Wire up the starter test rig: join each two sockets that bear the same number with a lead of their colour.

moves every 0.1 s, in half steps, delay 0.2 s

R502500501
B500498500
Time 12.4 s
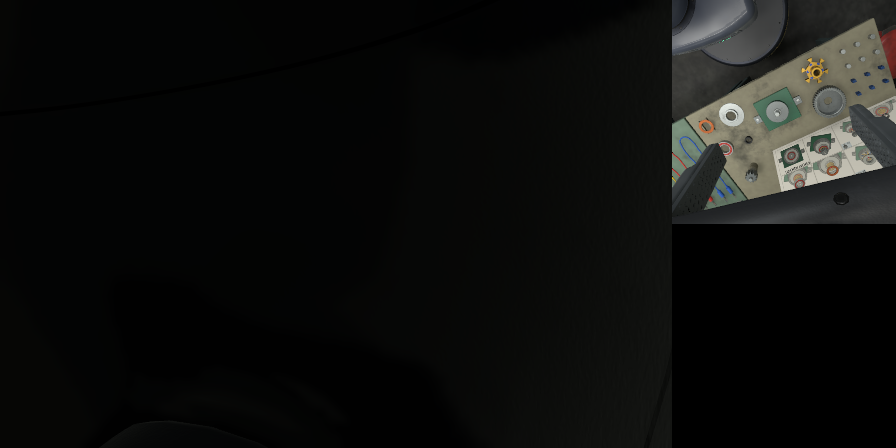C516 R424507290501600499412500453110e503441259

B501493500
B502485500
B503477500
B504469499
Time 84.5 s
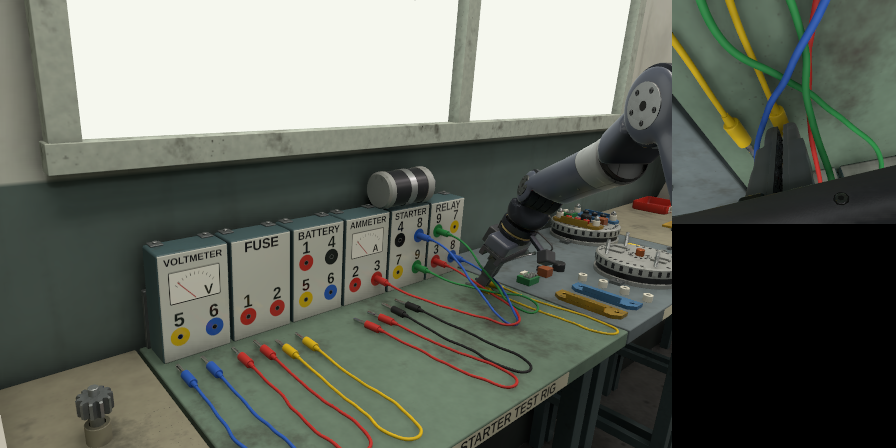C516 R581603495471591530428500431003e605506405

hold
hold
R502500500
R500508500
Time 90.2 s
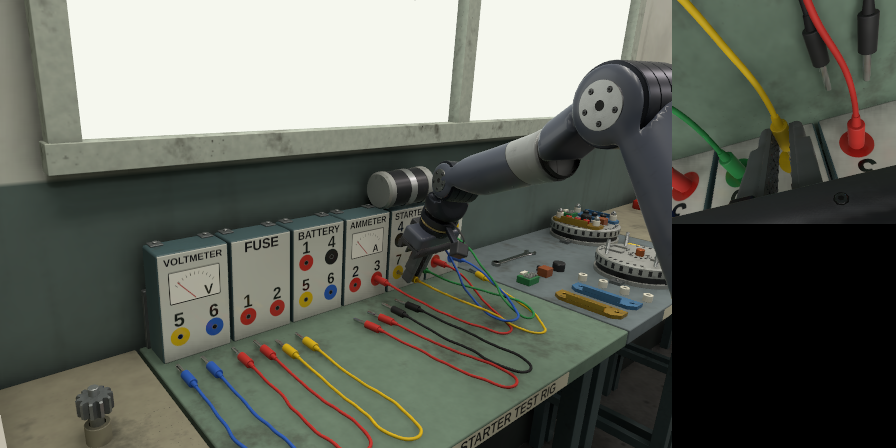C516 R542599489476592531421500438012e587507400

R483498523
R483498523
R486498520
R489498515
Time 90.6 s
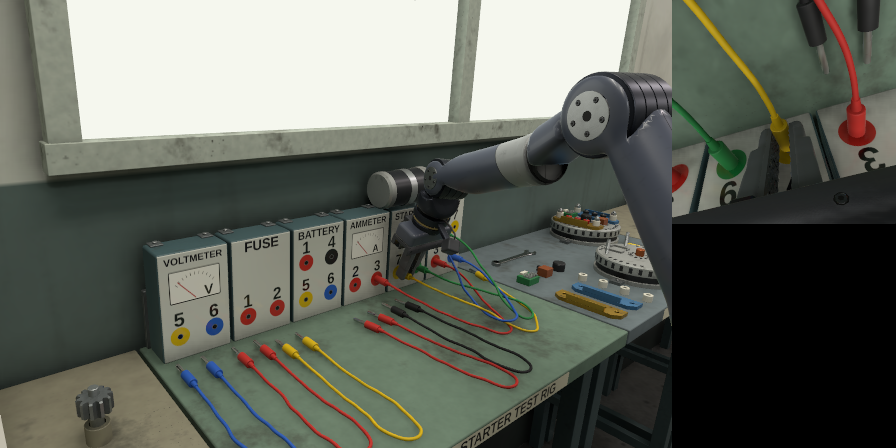C516 R539599492476592530421500438012e585510403

hold
R497498505
R503498497
R505498495
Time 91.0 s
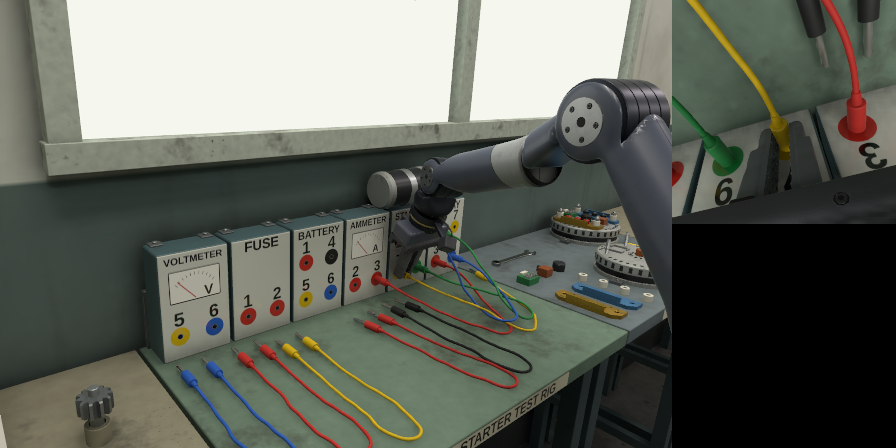C516 R538599493477593529421500438012e584511405

hold
hold
R503498495500500500512
hold
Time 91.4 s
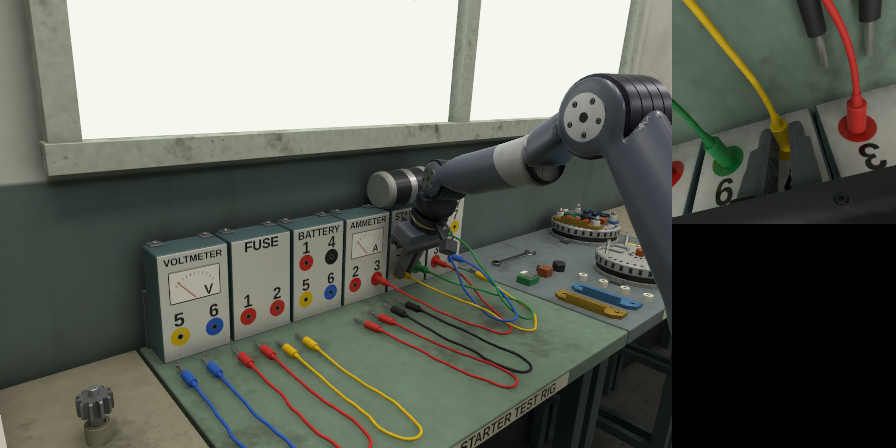C516 R538599493476592531421500438012e585510403

hold
hold
hold
hold
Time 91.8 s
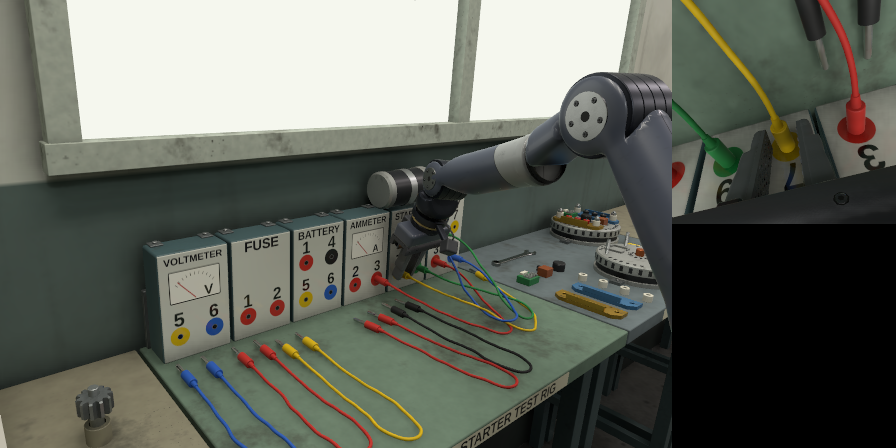C516 R539599492476592531421500438024e585510403

R507480494
R511460487
R515432484502504501500
R519412487505508503500
R541412500505510505500
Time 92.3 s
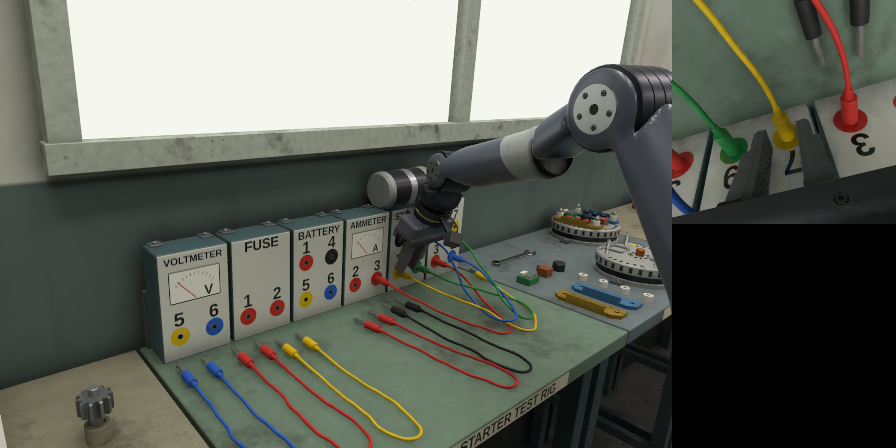C516 R540593491476592532421500439024e586507401

R566432518505512505500
R585462536505512505500
R596486546505512505500
R599500552507512502500
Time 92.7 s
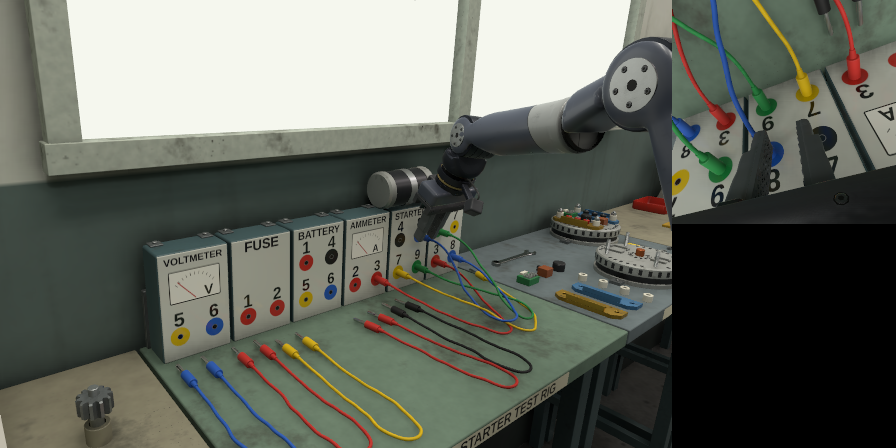C516 R551577493475589537416500445024e592501394

R601502551507512502500
R598516546507512502500
R591534541507512502500
R570560532507510502500
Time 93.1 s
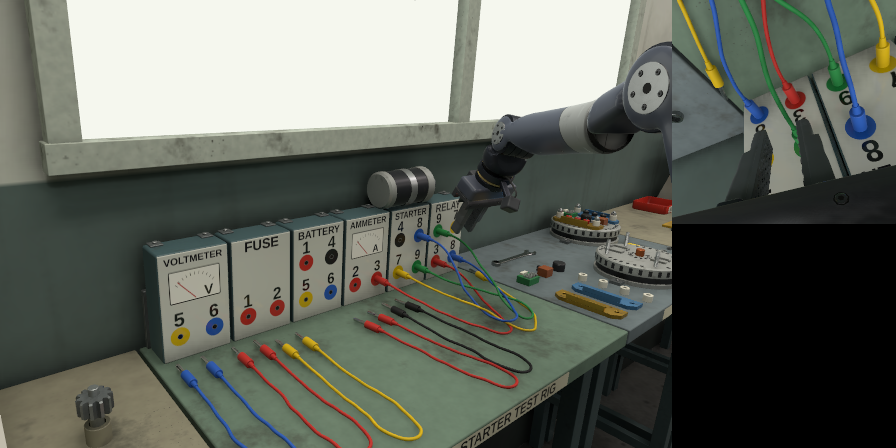C516 R572577504477587543412500453024e600501397

R548572521507510502500
R530562511505508503500
R518540506504504501500
R508518500
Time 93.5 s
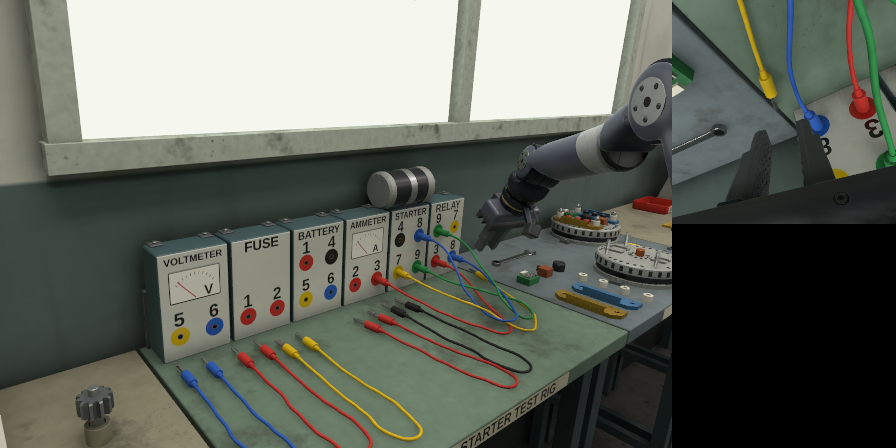C516 R585590510478585549408500460024e605505403

hold
hold
hold
hold
hold
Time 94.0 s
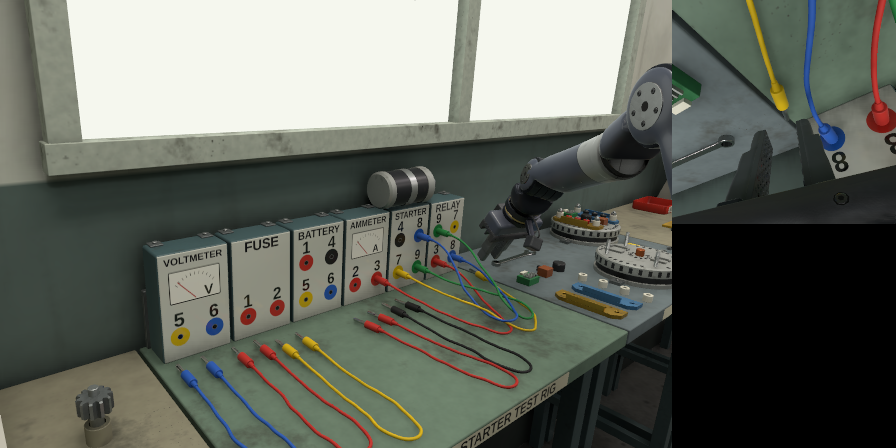C516 R587594511479584550408500461024e606507405

hold
R500498498
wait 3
R496514507500504500482
R494530516500506500500
R491538521500506500500
R491536521500506502500
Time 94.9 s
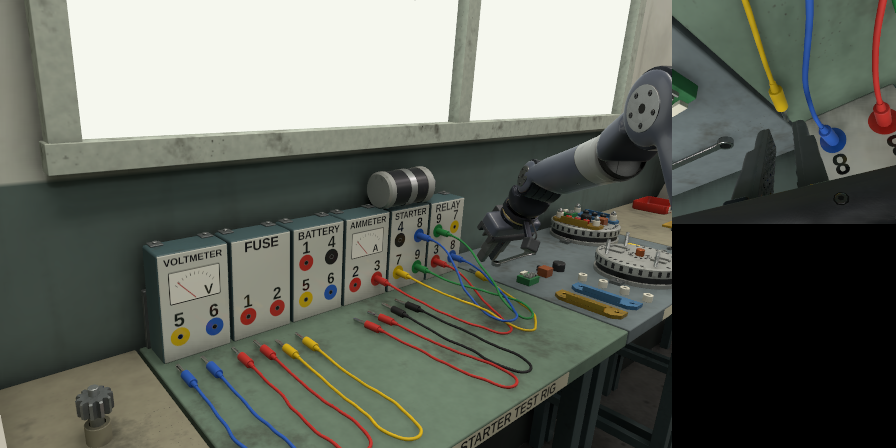C516 R586596512480584550407500462013e606507406

R494526516
R500512506500502500500
R504500493
R506500482
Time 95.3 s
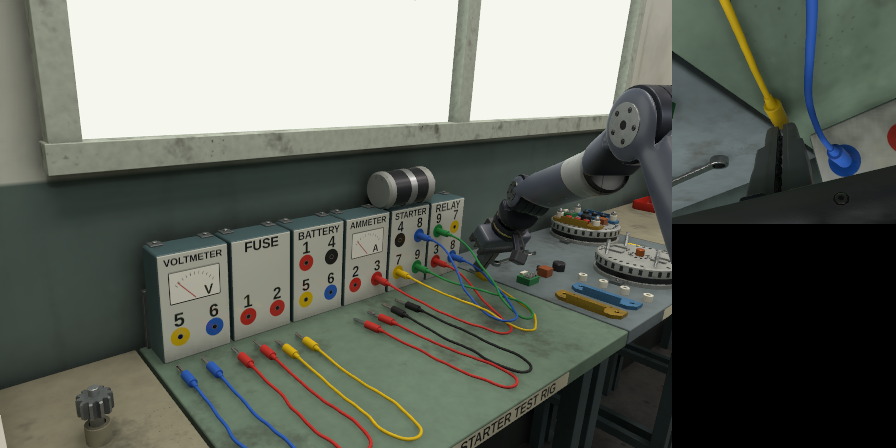C516 R585603516481584551406500465002e604513411

R507498486
R502498493500500500519
hold
hold
